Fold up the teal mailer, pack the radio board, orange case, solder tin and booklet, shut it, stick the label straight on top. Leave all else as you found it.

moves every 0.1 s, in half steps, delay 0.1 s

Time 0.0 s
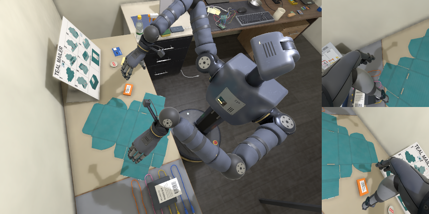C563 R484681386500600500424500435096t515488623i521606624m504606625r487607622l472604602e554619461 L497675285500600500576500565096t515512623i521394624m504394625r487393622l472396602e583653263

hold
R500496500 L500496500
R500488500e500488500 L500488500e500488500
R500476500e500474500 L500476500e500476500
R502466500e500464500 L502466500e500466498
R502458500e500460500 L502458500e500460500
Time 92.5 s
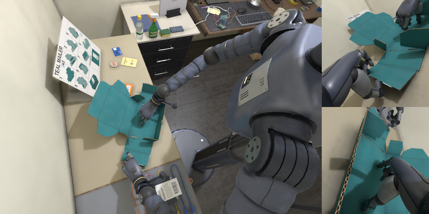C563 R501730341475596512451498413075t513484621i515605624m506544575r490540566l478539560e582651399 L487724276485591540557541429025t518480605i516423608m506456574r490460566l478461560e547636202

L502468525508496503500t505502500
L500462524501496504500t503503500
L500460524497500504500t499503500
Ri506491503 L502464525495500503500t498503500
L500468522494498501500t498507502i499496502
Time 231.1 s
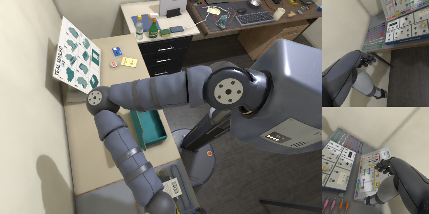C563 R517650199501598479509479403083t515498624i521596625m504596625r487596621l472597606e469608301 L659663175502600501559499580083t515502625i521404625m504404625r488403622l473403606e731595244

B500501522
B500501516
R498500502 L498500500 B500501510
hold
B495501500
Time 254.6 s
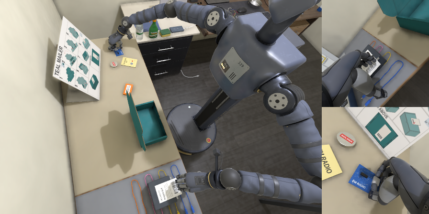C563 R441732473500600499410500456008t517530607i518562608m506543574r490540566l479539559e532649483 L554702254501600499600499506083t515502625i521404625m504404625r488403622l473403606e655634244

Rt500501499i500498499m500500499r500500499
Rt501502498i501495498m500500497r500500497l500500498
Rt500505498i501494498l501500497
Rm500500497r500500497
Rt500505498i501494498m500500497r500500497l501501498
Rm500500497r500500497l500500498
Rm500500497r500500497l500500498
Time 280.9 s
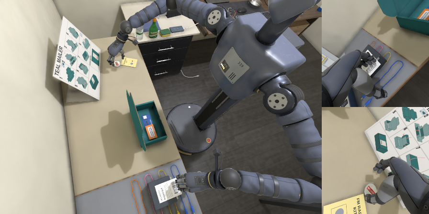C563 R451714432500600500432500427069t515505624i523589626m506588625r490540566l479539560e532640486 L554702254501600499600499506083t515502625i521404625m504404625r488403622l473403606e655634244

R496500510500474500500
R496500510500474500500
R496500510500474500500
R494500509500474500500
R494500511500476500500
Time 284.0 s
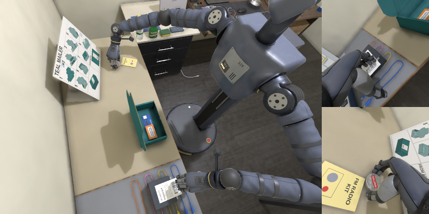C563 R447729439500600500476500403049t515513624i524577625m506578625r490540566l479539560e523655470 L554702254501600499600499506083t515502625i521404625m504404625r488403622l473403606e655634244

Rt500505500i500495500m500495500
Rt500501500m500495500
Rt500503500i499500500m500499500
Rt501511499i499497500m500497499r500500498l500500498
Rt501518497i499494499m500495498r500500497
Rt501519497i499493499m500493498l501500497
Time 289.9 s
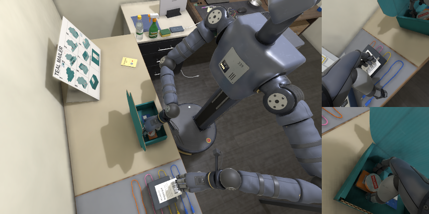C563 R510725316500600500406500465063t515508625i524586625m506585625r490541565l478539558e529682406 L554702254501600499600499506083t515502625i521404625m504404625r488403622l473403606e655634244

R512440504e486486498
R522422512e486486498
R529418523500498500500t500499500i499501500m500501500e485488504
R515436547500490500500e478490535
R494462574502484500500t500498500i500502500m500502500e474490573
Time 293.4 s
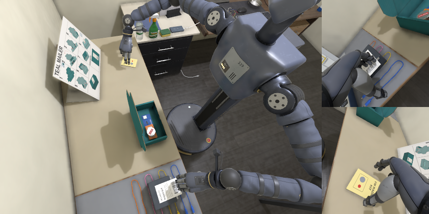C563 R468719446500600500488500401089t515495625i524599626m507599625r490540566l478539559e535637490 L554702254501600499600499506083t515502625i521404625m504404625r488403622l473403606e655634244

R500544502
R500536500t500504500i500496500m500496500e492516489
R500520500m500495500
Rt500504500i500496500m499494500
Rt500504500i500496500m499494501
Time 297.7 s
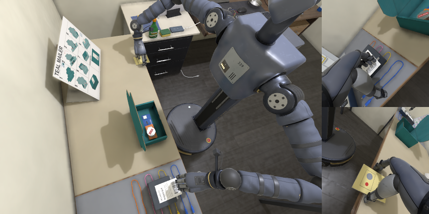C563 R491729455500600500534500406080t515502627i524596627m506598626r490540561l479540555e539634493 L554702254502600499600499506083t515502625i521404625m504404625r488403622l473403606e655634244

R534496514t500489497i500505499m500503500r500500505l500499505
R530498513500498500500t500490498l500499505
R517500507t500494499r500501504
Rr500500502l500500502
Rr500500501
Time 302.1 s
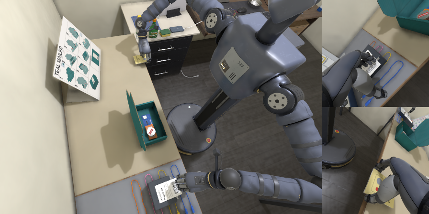C563 R498721450500600500527500404069t515504625i523588626m506589625r490541557l479540552e543622496 L554702254502600499600499506083t515502625i521404625m504404625r488403622l473403606e655634244

R511470394500540500500
R511470392500540500500
R512472401500538500500
R510476410498534500500
R509478416498532500500
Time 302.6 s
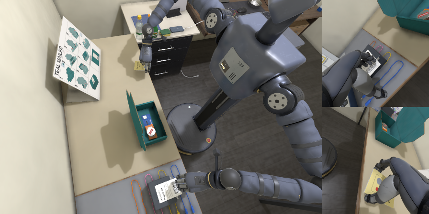C563 R502714422500600501492501400069t515504625i523588626m506589625r490542556l478541551e542622496 L554702254502600499600499506083t515502625i521404625m504404625r488403622l473403606e655634244

R507478418500532500500
R509478418500532500500
R510476414500534500500
R509474404500538500500
R508474396500540502500
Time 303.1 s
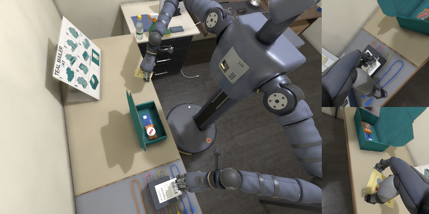C563 R505707398501600501462501408069t515504625i523588626m506589625r490542556l478541551e537638491 L554702254501600499600499506083t515502625i521404625m504404625r488403622l473403606e655634244

R507476392500542502500
R507480392500542500500
R509486390500540500500e461614378
R514492389500540502500e465600361
R514498389500540502500
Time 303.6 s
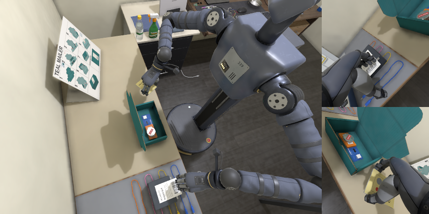C563 R507702371501600500432500426069t515504625i523588626m506589625r490542556l478541551e529665469 L554702254502600499600499506083t515502625i521404625m504404625r488403622l473403606e655634244

R514502389500540500500
R514504389502538500500
R510510396502536500500
R502524409500530500500
R489546431500520500500e511512429
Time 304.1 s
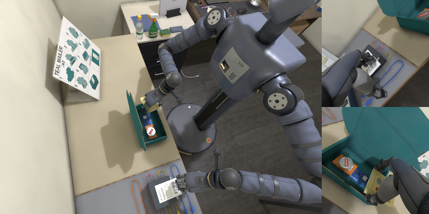C563 R510703341500600500410501457069t515504625i523588626m506589625r490542556l478541551e527682428 L554702254502600499600499506083t515502625i521404625m504404625r488403622l473403606e655634244

R476568462500510502500e510508473
R472578485e512510502
R480574497e515510510
R490560500e513510510
R498544502
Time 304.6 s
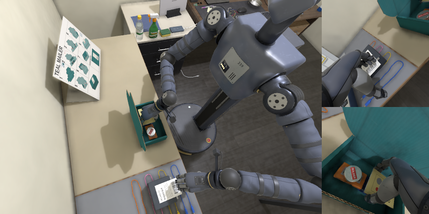C563 R505720330500600500406500466069t515504625i523588626m506589625r490542556l478541551e531685419 L554702254502600499600499506083t515502625i521404625m504404625r488403622l473403606e655634244

R500528502t500507500i500496500m500496500
R500512500t500501500i500499500m500499500
R500504502t500499500i500502500m500501500
Rt500498500i500503500m500503500
Rt500497500i500504500m500504500
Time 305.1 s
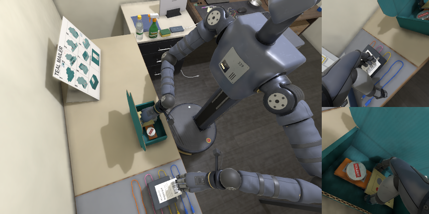C563 R504727330500600500406500466071t515503625i523589625m506589625r490542556l478541551e532687420 L554702254501600499600499506083t515502625i521404625m504404625r488403622l473403606e655634244

Rt500494500i500508500m500508500r500499502l500499501
Rr500499504l500498505
hold
Rr500499506
Rl500501503
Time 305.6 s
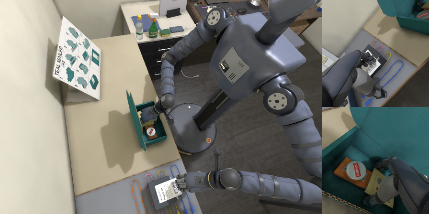C563 R504727330500600500406500466086t515496624i523597626m506598625r490541559l478539554e532687420 L554702254501600499600499506083t515502625i521404625m504404625r488403622l473403606e655634244

Rr500499505l501501503
Rr500500502
Rr500500502
Rl500499501
R502486500
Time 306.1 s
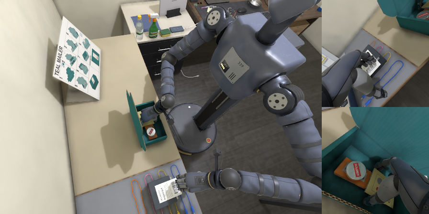C563 R504727330500600500406500466087t515496624i523598626m506598625r491540565l479540558e532687420 L554702254501600499600499506083t515502625i521404625m504404625r488403622l473403606e655634244

R504454501l500499501
R511426506
R524412512e483486495
R526418528e482486509
R512440554500500502500t500499500e487490541
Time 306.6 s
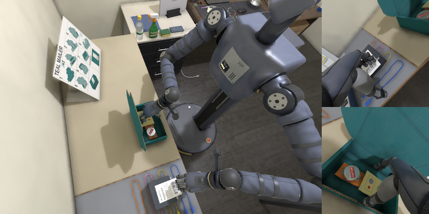C563 R508710332500600500406500465086t515497625i523598626m506598625r491540566l479539559e530685419 L554702254502600499600499506083t515502625i521404625m504404625r488403622l473403606e655634244

R493466580497500506500e492490574
R476486598497500506500
R467496606497500506500
R465500608499500508500
R463496605499500508500e511456623
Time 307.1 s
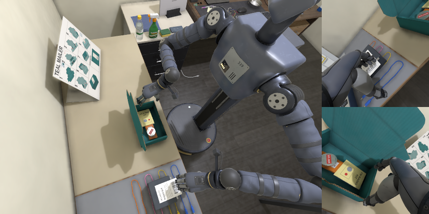C563 R502704360493600497406493466087t515495625i523598626m506598625r491540566l479539559e529679448 L554702254502600499600499506083t515502625i521404625m504404625r488403622l473403606e655634244

R457488603497500508500e511442619
R449476589496500510500e510436601
R441458566496500510500
R433440540499500508500
R429430513499500508500
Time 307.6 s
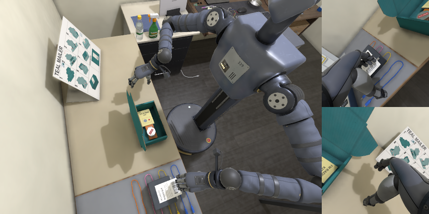C563 R489696380486599494407485466087t515495625i523598626m506598625r491540566l479539559e531666470 L554702254501600499600499506083t515502625i521404625m504404625r488403622l473403606e655634244

R436440498497500508500
R452474496497500506500
R472500500
R488504500
hold
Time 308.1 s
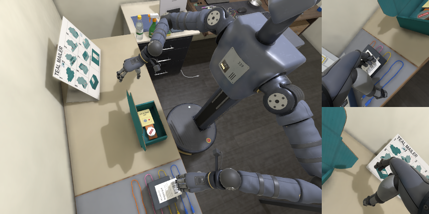C563 R476687380481598493408480466087t515495625i523598626m506598625r491540566l479539559e526661470 L554702254502600499600499506083t515502625i521404625m504404625r488403622l473403606e655634244

hold
hold
Ri500501500r500500501
Rt500497500i499504500m499503501r499498511l500500502
Rt500495499i498506499m498506500r498508536l501500523
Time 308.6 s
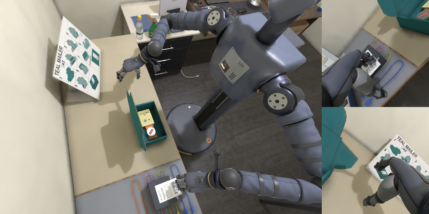C563 R475687380481598493408480466089t515495625i523599626m506599625r490539568l479539560e526661470 L554702254502600499600499506083t515502625i521404625m504404625r488403622l473403606e655634244

Rt500494499i498506499m498507500r496541553l498521545
Rt500495499m498506500r498559544l492554543
Ri499502499m499503500r499553520l492559522
Rr501529503l495545499
Rr500515498l500520493
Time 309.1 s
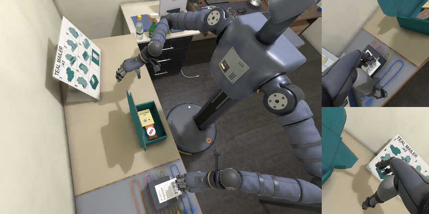C563 R475687380481598493408480466096t515488623i521605624m504606625r487596623l472591608e526661470 L554702254501600499600499506083t515502625i521404625m504404625r488403622l473403606e655634244

Ri500501500
Rt500506501i500496501m500498500r500502498l501500500 Lt500503500i500497500m500497500r500497500l500498499
R501492492t500516502i500484502m500489500r500490499l500493504 L491494507504498501500t500505500i500495500m500495500r500495500l500496498
R503484482500500502500t500516501m500488500r500489500 L478486513510496502500
R503480478t500513500i500488500m500488500r500488500l500492504 L469482515515494504500
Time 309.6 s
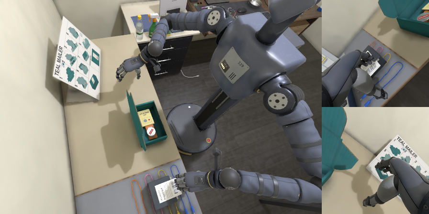C563 R476686379481598493408479466085t515498625i521595626m504600625r488599621l472599605e526661469 L553701255501600501600499507091t515507625i521400625m504401625r488400622l473400605e654635244

R503480478t500511500i500490500m500488500r500488500l500490503 L467482519517494505500
R506480477t500514500i500490500m500488500r500488500l500489502 L466480521518494503500
R505482479t500516500i500489500m500488500r500488500l500489501 L462476522517492505500
R503480478t500512500i500489500m500488500r500488500l500487500 L462478522519490505500
R503480478t500503500m500488500r500488500l500488500 L462478522519492505500
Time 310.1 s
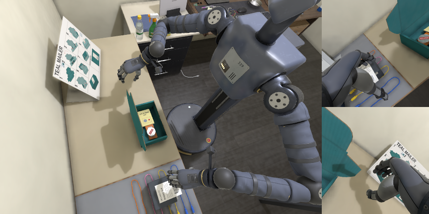C563 R477680373480598493408479466046t515519625i521579626m504581625r488581622l472583609e522663462 L543695261496598518599501514093t515507624i521399625m504399625r488399622l473399604e649642244

R504480476500500502500t500501500i500494500m500495500r500495500l500495500 L462478522519492505500
R503480478t500502500i500496500m500495500r500495500l500497500 L462478522520492503500
R503480478t500505499i500496499m500499499r500498500 L462478522520492503500
R505480479t500501500i500499500m500498500 L462478522519492505500
R503480478t500501500m500498500 L462478522519492505500
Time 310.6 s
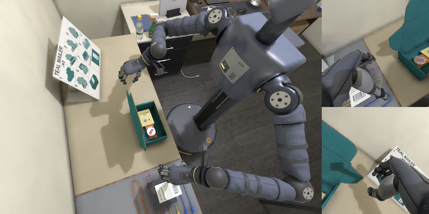C563 R478675366479598492408478466031t515524624i521569625m504571625r488571622l472573609e518664454 L532689268491593536598501522093t515507624i521399625m504399625r488399622l473399604e641650245

R503480478e484494475 L462478524519492505500
R503480478m500499500e484492475 L462478522519492505500
R505480479500500502500 L462480522519492505500
R505480479 L464482523517492505500
R503480478 L466484523517492505500
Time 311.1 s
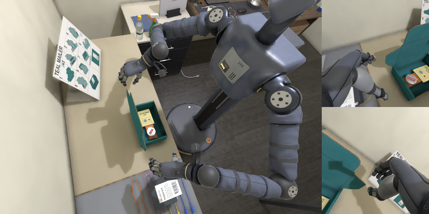C563 R479669360479597492409477466031t515524624i521570626m504570625r488571622l472573609e514663446 L521683275483584552595501530093t515507624i521399625m504399625r488399622l473399604e632656247

R503480478 L470492524514494504500
R504480476 L474498522510496502500
R503480478 L480506521508496501500
R503480478498500502500 L484514522506498503500
R506480477 L488520522504498503500
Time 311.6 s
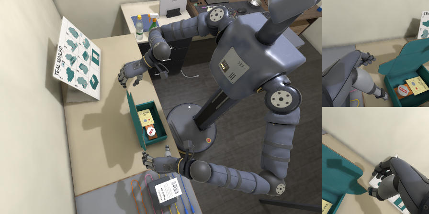C563 R480664354478597492409477466031t515524624i521570626m504570625r488571622l472573609e511661438 L513682281478577560594500534093t515507624i521399625m504399625r488399622l473399604e625661250

R506480475i500498500r500499500l500498500 L491522521
R509482469t500501500m500499500 L493524521
R510482461r500499500 L493524519
R517488442 L496522515
R524496425 L496518514
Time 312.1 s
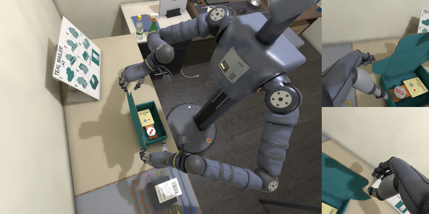C563 R482659345478597491409476467029t515525624i521568626m504569625r488570622l472571609e509660428 L511689287477576560594500535093t515507624i521399625m504399625r488399622l473399604e623666253

R526510425e501496431 L497510508
R523522435e504500448
R518532452
R512538465t500502500i500496500m500498500r500498500l500497500
R505530481t500505500i500494500m500495500r500495500l500495500
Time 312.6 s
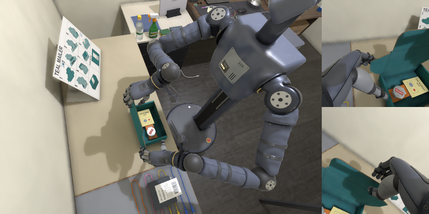C563 R488664327478597492409476466029t515525624i521568626m504569625r488570622l472571609e509660411 L510691289477576560594500535093t515507624i521399625m504399625r488399622l473399604e622667254

R503516494i500493500m500495500r500495500l500495500
R500504500t500505500i500493500m500495500r500495500l501495500
Rt500504500i500493500m500495500r500495500l501495500
Rt500504500i500493500m500495500r500495500l500495500
Rt500504500i500493499m500495500r500495500l500495500
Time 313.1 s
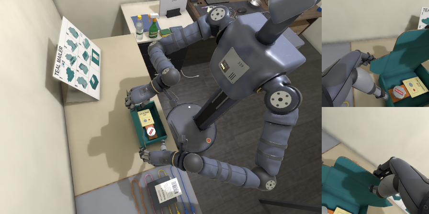C563 R489667326478597492409476466013t515532624i521558626m504561625r488562622l473563609e511662410 L510690289477577560594500535093t515507624i521399625m504399625r488399622l473399604e622667254

Rt500505500i500493499m500495500r500495500l500495500
Rt500505500m500495500r500495500l500495500 L502500500
R500506500t500505500m500495500r500495500l500495500 L516502503502500500500
R500512500t499500500i501500500m500495500r500495500l500495500 L534502503504498501500
R502510500t500508497i500495498m500499499r500493500l500493500 L530502503
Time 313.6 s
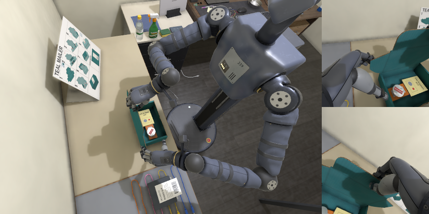C563 R489668325478597491409476466001t515536625i521552626m504553626r488554622l472555609e511663410 L514691289477576561593500536093t515507624i521399625m504399625r488399622l473399604e626667253

Rt502518493i499489496m500497498r500494500
Rt504529487i498485493m500495496l501498499
Rt504529487r501495497l502497499
Rt504529487i499486494r501494497
Rl502498499 L506500503
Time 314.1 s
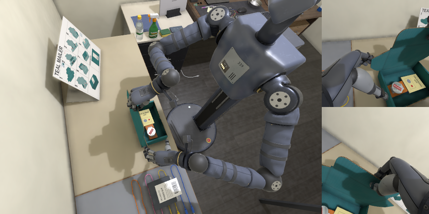C563 R489669325478597492409476466000t514537624i518550625m504551623r487551622l471552610e511663410 L515691289476575561593500536094t515507624i521398625m504399625r488399622l473399604e628667253

Rr501495498l502497499 L523502510504498501500
L536504518508494503500
R500502500 L536504528510494504500i499502501
L529504535510494504500i499504501
L518504541508496503500i499505502
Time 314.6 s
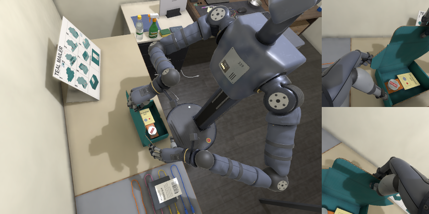C563 R489669326478597492409477466000t515537624i522548625m504551623r487551623l472553610e511663411 L522691294472571564592500539095t515507624i521395624m504399625r488399622l473399604e635667253

Ri498488494m501497499r501494497 L509504546508494503500i500507502
L502504549508492503500
L494504550508488501500i501506502
L484504548508484501500i502505501
L479502545506480503500
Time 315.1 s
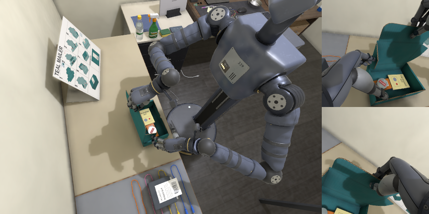C563 R489669326478597492409477465000t515537624i522549625m504551624r487551623l472553610e511663411 L522692307462565566587500550093t515507624i520399626m504399625r488399622l473399604e637678263

L473502540506478503500
L468500535505476505500i502499499
L465498529505476505500i502495498
Ri498485493r501494497 L464498523505476505500i502493498
L465498519505478505500i502491497e470532560
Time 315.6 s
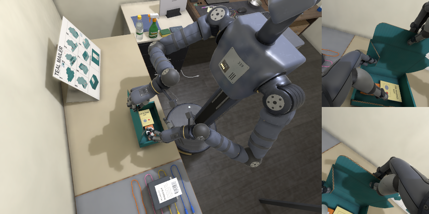C563 R489669326478597492409476466000t515538624i522551625m504551624r487550622l473550609e511663411 L514692314447561559574500567090t515507625i521406627m504399625r488399622l473399604e632691278

L467498515503482505500i502491496
L468500509502486502500i502491496
L473500504502488502500i501492496
L486500502i501493497
L496500499i500495498
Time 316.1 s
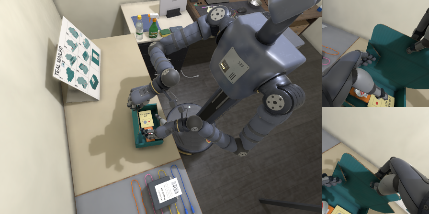C563 R489669326478597491409476466000t514539624i517552625m504551624r487548621l473549609e511663411 L506691317437557552564500577094t515507624i522397624m504399625r488399622l473399604e624697292

Rt505526488i503482492r501497499 Li500497499
Li500499501
Li500501501
Li500501501
Li500502501
